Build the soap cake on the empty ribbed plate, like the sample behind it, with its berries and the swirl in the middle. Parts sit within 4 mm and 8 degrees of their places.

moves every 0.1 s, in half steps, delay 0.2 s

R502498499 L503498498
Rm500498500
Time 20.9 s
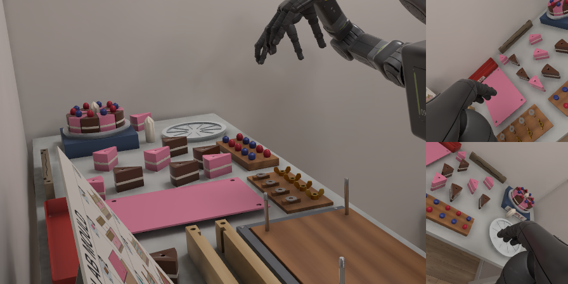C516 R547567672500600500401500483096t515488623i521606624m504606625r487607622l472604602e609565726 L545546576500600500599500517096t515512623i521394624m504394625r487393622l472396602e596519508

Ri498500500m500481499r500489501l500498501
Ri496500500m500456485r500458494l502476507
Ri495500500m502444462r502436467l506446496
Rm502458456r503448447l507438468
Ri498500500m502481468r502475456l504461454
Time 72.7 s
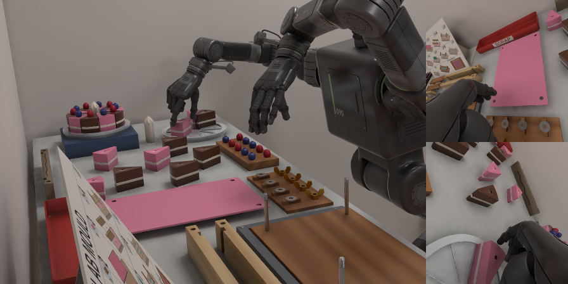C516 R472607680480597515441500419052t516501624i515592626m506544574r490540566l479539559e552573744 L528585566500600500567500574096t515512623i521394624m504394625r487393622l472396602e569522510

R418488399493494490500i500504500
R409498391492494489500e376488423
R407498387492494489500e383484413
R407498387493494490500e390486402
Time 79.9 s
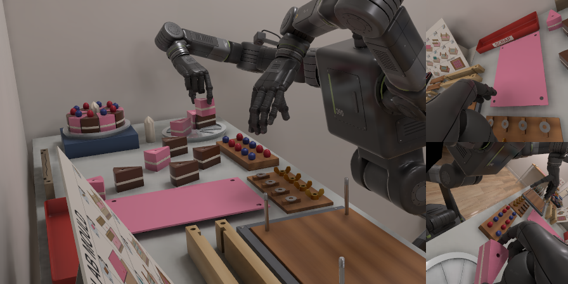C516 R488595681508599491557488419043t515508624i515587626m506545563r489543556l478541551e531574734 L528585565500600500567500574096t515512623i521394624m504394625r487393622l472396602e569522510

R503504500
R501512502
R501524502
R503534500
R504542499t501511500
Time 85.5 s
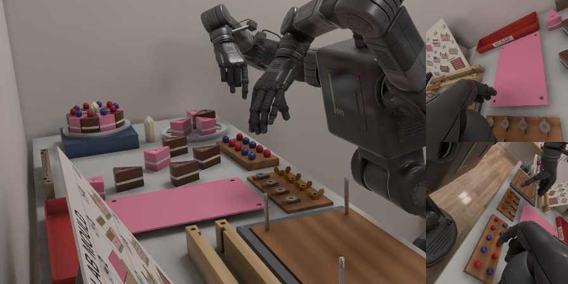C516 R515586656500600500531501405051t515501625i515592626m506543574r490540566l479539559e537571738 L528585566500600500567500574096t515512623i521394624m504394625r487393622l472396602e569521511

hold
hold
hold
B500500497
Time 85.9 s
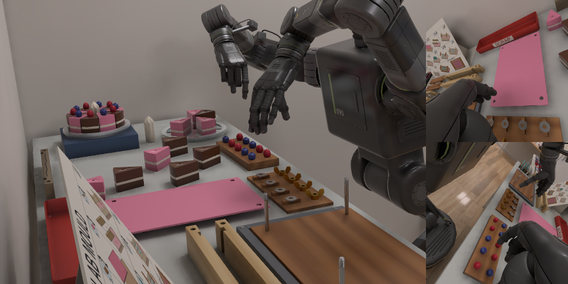C516 R515586656500600500530500405051t515501625i515592626m506543574r490540566l479539559e537572738 L528585566500600500567500574096t515512623i521394624m504394625r487393622l472396602e569521511

B498499488
B496499475
B494498461
R506498501 B492498449
B490497438
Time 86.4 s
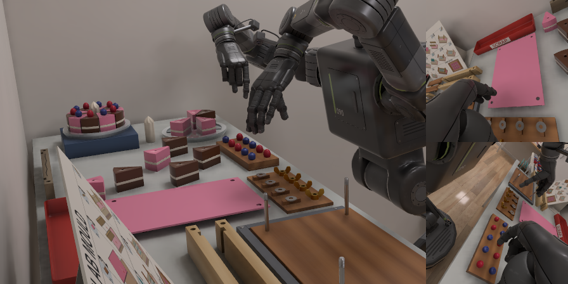C516 R516586659501600500527500404051t515501625i515592626m506543574r490540566l479539559e542572740 L527585568500600500570500572096t515512623i521394624m504394625r487393622l472396602e566521512

B488497431
B488496425
B487496422
B487496421
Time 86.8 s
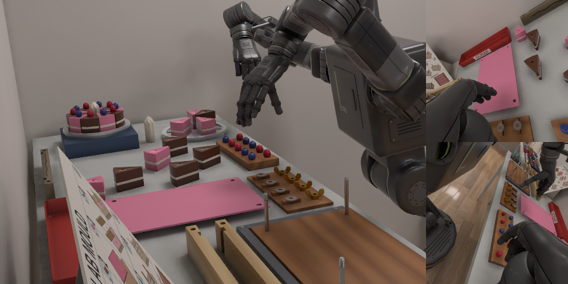C516 R529586676500600500511500401051t515501625i515592626m506543574r490540566l479539559e567572751 L524585585500600500581500559096t515512623i521394624m504394625r487393622l472396602e552521523

B487497423
B489497426
B490497434
B491497444
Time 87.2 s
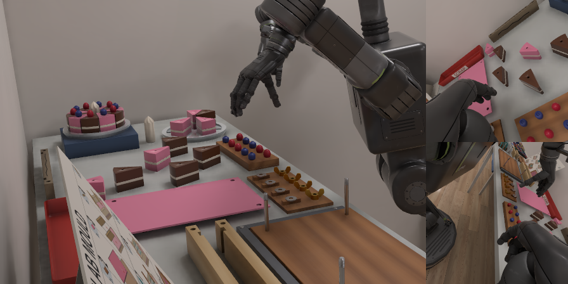C516 R549586694500600500488500401051t515501625i515592626m506543574r490540566l479539559e603572759 L523585607500600500592500539096t515512623i521394624m504394625r487393622l472396602e537521540

B492498454
B494498465
B497499480
hold
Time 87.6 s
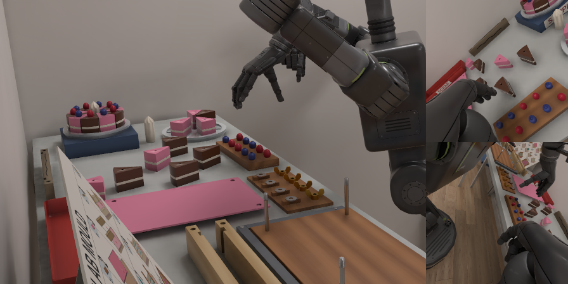C516 R567586705500600500471500404051t515501625i515592626m506543574r490540566l479539559e631572760 L527585623500600500597500523096t515512623i521394624m504394625r487393622l472396602e529521555

hold
hold
hold
hold
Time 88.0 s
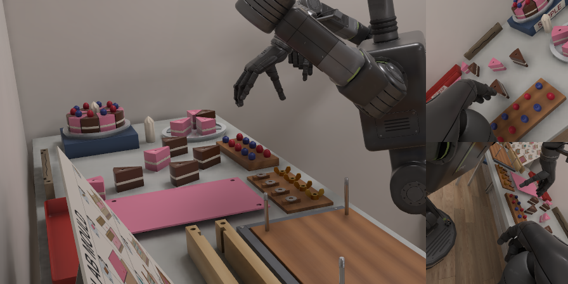C516 R570586707500600500468500405051t515501625i515592626m506543574r490540566l479539559e637572759 L527585626500600500598500520096t515512623i521394624m504394625r487393622l472396602e527521558

hold
Lm500503500
Li498500500m500520498r500513502l500503502
Li496500500m500547483r500540494l502524507
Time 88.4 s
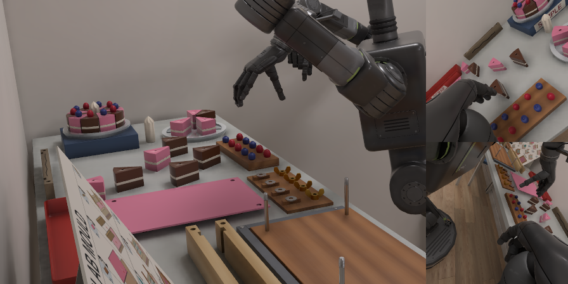C516 R570586707500600500468500405051t515501625i515592626m506543574r490540566l479539559e637572759 L527585626500600500598500520096t515512623i521394624m504394625r487393622l472396602e527521558

Li495500500m502556459r502561468l506556494
Lm502540454r503552450l507561465
Li498500500m502516466r502525453l504539454
Lr501505474l502511464
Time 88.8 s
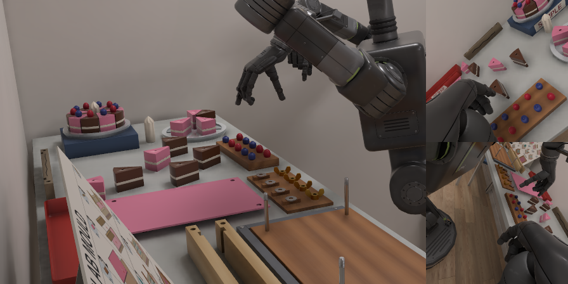C516 R570586707500600500468500405051t515501625i515592626m506543574r490540566l479539559e637572759 L527585626500600500598500520080t515512623i517394624m504440608r487434615l474423609e527521558

Ll500500488
Lt500499500i500501500r500500497l501499494
L495498494t500495501i500504501r500500498
L487498490
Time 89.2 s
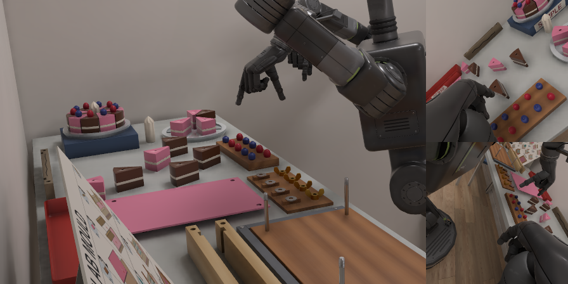C516 R570586707500600500468500405051t515501625i515592626m506543574r490540566l479539559e637572759 L527585626500600500598500520072t515512623i516395624m506456575r490460568l478462563e527521558

L459500475t500495501i500505501
L427500459t500487503i500514503m500500498r500500499l500500499
L400500442500498500500t500497501i500504501m500501500r500501500l500500501
L384498434t500488502i500511502m500500499r500500499l500500499
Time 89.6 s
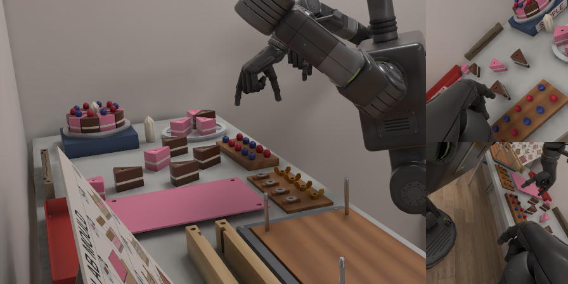C516 R570586707500600500468500405051t515501625i515592626m506543574r490540566l479539559e637572759 L524585625500600500598500520065t515507624i516399625m506456574r490460566l479461560e527523555

L379498431t500481501i500518501m500500497r500500497l501500497e505550419
L376498430t501469499i501530499m500500497l501500497e509546428
L376502430501498502500t501477498i501523498m500500497r500500497l501500497e509544438
L374506431t499520498i499479498m500500502r500500502l500500502e504546452
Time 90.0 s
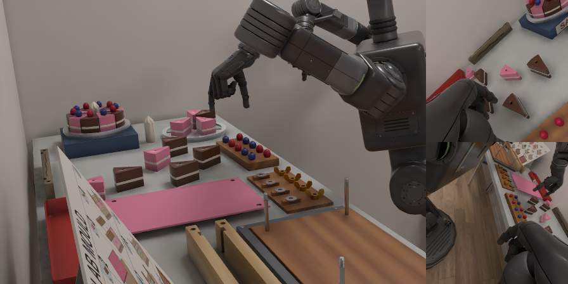C516 R570586706500600500468500405051t515501625i515592626m506543574r490540566l479539559e637572759 L504585613501600500598500520044t515494627i516413628m506456573r490460565l479461558e526533539

L374518431t499529499r500500502e501544464
L374534431e499542471
L374548431m500500502r500500502
L376558433500498503500l500500501
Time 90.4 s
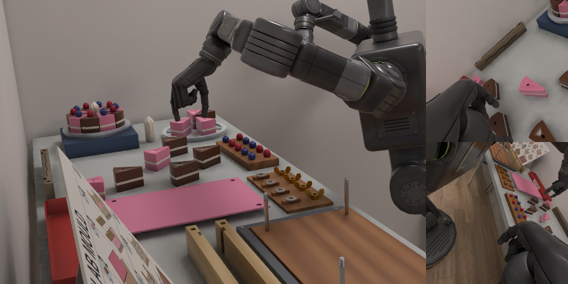C516 R570586707500600500468500405051t515501625i515592626m506543574r490540566l479539559e637572759 L480587600501600500598499521045t515494626i515411627m506456572r490460564l479461558e527542529

L382560435
L393552443
L419536455
L450520473e490508510
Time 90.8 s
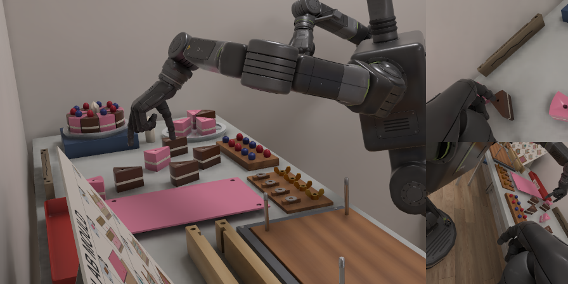C516 R570586706500600500468500405051t515501625i515592626m506543574r490540566l479539559e637572759 L456597587501600500598499522059t515503625i515403626m506456574r490460566l479461560e525550526

L478506491
hold
L501498502
hold
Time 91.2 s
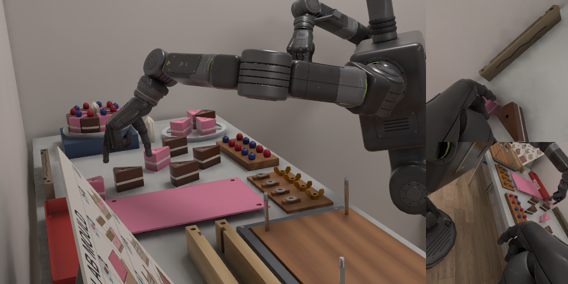C516 R570586706500600500468500405051t515501625i515592626m506543574r490540566l479539559e637571759 L444603580500600500597500522059t515503625i515403626m506456574r490460566l478461560e523552528

hold
hold
hold
L504496502
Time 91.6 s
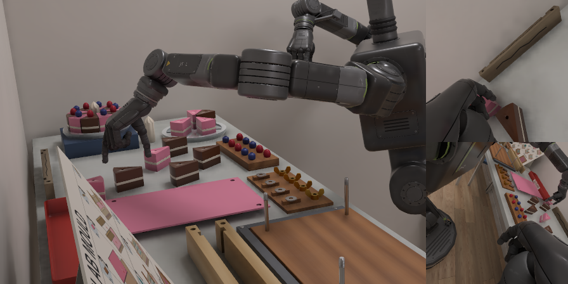C516 R570586706500600500468500405051t515501625i515592626m506543574r490540566l479539559e637571759 L444603580500600500597500522059t515503625i515403626m506456574r490460566l478461560e523553528

hold
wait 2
L502508499500498500500
L500522497t500499500i500501500
L500536497
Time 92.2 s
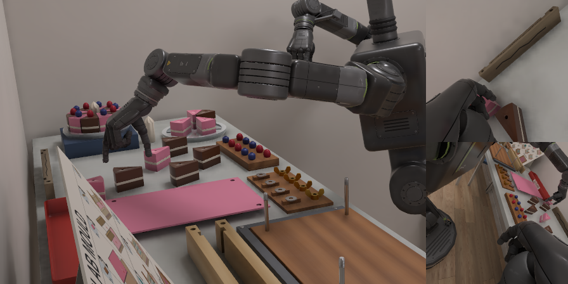C516 R570586706500600500468500405051t515501625i515592626m506543574r490540566l479539559e637571759 L445603581500600500598500522059t515503625i515403626m506456574r490460566l478461560e523552528

L500540497t500495501i500505501m500500498r500500498l500500499
L502534499t500498500i500502500m501500500r500499500l501500500
L502524499t500498500i500502500m500500499
Lt500495500i500505500m500500498r500500498l500500498
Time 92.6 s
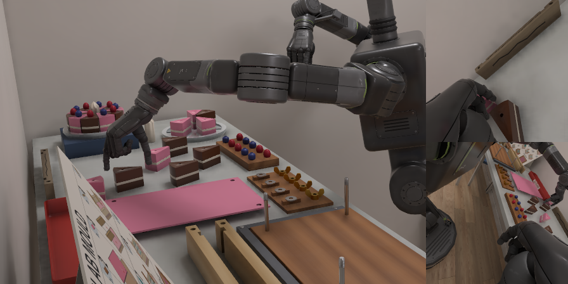C516 R570586706500600500468500405051t515501625i515592626m506543574r490540566l479539559e637571759 L444609581500600500597500523056t515502625i515405626m506456574r490460566l478461560e523555528

Lt500502499i500498499m500500501r500500501l500500501
Lt500498500i500502500m500500501r500501500l500500499
Lt500501499i500498499m500500502l500500501
Lt500496500i500503500
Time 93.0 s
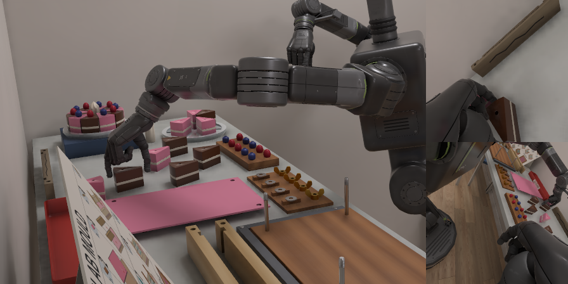C516 R570586706500600500468500405051t515501625i515592626m506543574r490540566l479539559e637571759 L444612581500600500597500523050t515498625i515409626m506456572r490460565l479461558e522556528

Li500503500
Lt500495500i500504500
Lt500496500i500504500
Lt500496500i500504500
Lt499500500i500499500
Lt500496500i500503500m500500499r500499500
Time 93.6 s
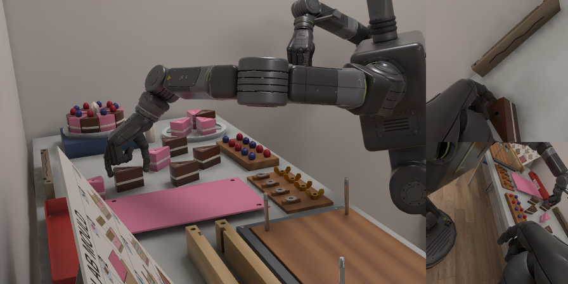C516 R570586706500600500468500405051t515501625i515592626m506543574r490540566l479539559e637571759 L444612581500600500597500523045t515494624i515412626m506456574r490460566l478461559e522556528

Lt501492500i501508500m500500497r500499498l501499498
Lt501488500i501512500r500500497
Lm500500497r500500497l501499497
Lt500488500i500512500m500500497r500500497
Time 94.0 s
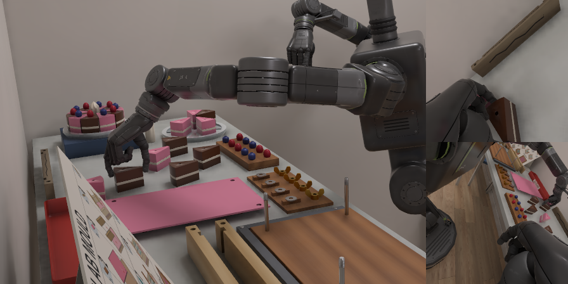C516 R570586706500600500468500405051t515501625i515592626m506543574r490540566l479539559e637571759 L444612581500600500597500523043t515493624i515413625m506456572r490459565l479460558e522556528

Lm500500497r500500497l500500498
Lm500500497r500500497l500500498
Lm500500497r500500497l500500498
hold
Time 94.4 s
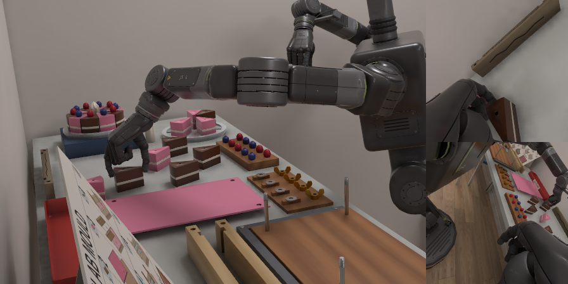C516 R570586706500600500468500405051t515501625i515592626m506543574r490540566l479539559e637571759 L444612581500600500597500523042t515492625i515414626m506456569r490460561l479460556e522556528

L503488500m500500497r500499497l500499498
L503472500
L504440509500502500500e505472506
L508416524500506500500t500488499m500499498r499499499l500499498
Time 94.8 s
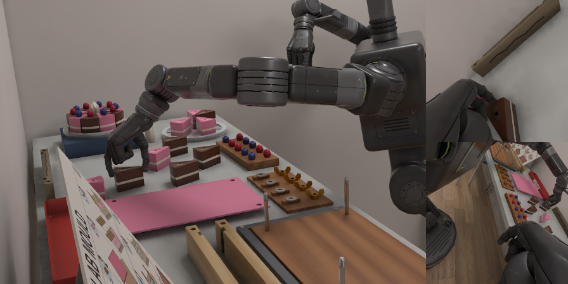C516 R570586706500600500468500405051t515501625i515592626m506543574r490540566l479539559e637571759 L444611581500600500597500523042t515492625i514414626m506456565r490459558l479459553e522556528

L516406558501516502500
L523418592500526503500
L531446622500534503500i501512500r500498499e481470551
L534474634500538503500e477476559
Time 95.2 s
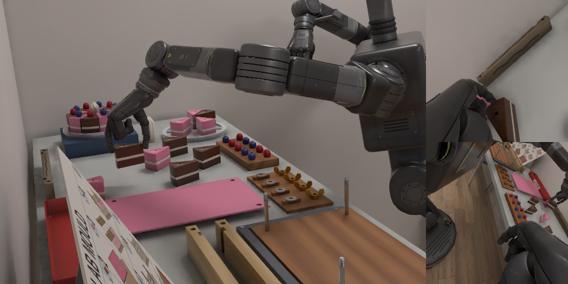C516 R570586706500600500468500405051t515501625i515592626m506543574r490540566l479539559e637572759 L446597588499600500599500517043t515492624i514414626m506455563r490458557l478458551e523551530

L536492640501540504500e476482562
L536496640501540504500e476488568
L535496638501540504500e475494573
L535496638502540503500e476498578
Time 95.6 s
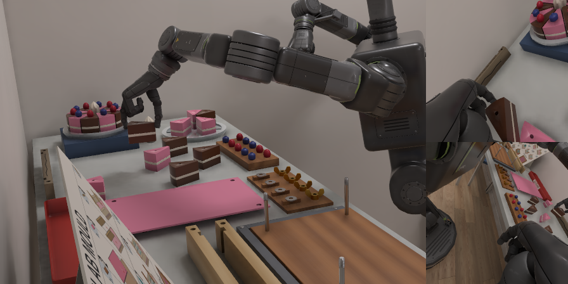C516 R570586707500600500468500405051t515501625i515592626m506543574r490540566l479539559e637571759 L452592613497600500600503492043t514492624i515413626m506455563r490457556l478458551e519546541

L535498638502540503500e480498580
L536498640504540505500e482500586
L537498637504538505500e486504585
L536498635502538503500e490508590
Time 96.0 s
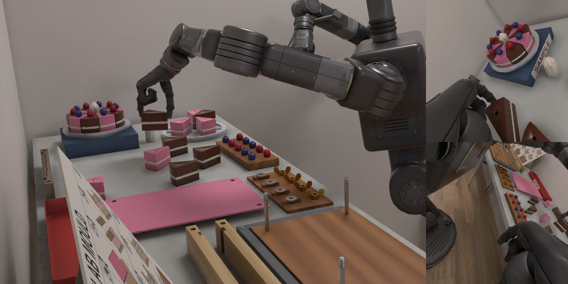C516 R570586707500600500468500405051t515501625i515592626m506543574r490540566l479539559e637572759 L458592641495600501594505466043t514492624i515413626m506455563r490457556l478458551e514545555

L534496637502540503500e491514599
L535496638505540504500e497518600
L535498638505540504500e502524603
L534498634505538504500e509526606
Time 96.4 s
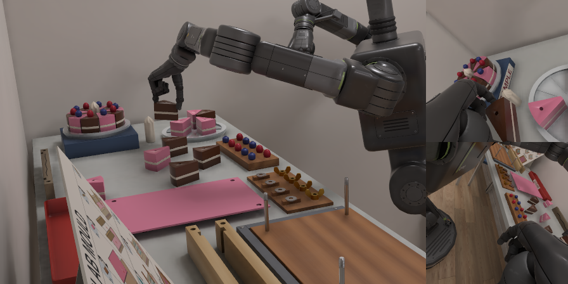C516 R570586707500600500468500405051t515501625i515592626m506543574r490540566l479539559e637572759 L464592668494600504582507443043t514492624i515414626m506455563r490457556l478458551e512546573

L531504626502536503500e515532608
L529506613504532502500e519534600
L521508579504522502500
L512506543504512502500
